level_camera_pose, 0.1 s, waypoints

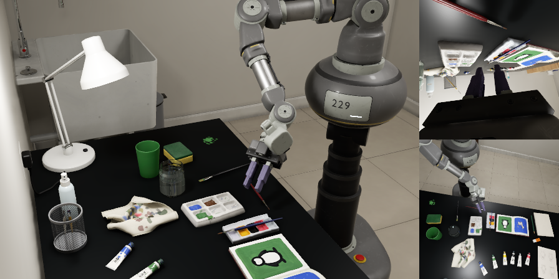R 119 750 1113, -41 62 -67, 86 0 -51, 24. Camera 831, 0 48 88, 100 0 0
R530688528459562433586500449024

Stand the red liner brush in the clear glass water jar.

R530687546496562422600500494024
